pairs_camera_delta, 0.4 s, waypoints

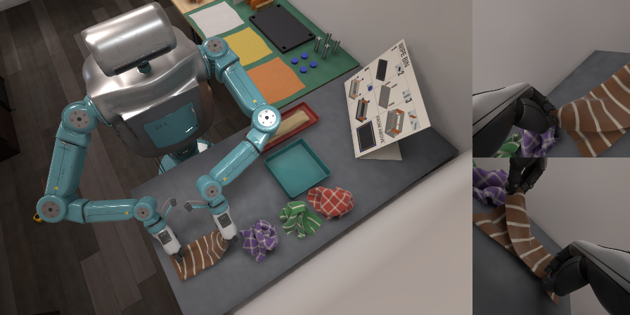R -205 349 953, 18 62 76, 49 62 -62, 7, tips 15 36 124, 21 58 126, 4 58 125. L -27 274 910, 9 50 86, -52 -72 47, 0, tips 14 -47 122, 21 -53 125, 4 -48 122. Base. Camera 1781, -5 -44 -90

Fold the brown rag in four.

R: position x=-1 y=-2 z=+2 grip=-7 thumb thumb_x=+3 thumb_y=+26 thumb_z=-11 index index_x=-1 index_y=-17 index_z=-7 middle middle_x=+0 middle_y=-8 middle_z=-4 | L: position x=+0 y=+0 z=+0 rotation rx=+0.2 ry=-0.2 rz=+0.0 thumb thumb_x=+4 thumb_y=-18 thumb_z=-9 index index_x=-1 index_y=+16 index_z=-7 middle middle_x=+0 middle_y=+2 middle_z=-1 | base forward=+0 left=+0 turn_left=+0.0
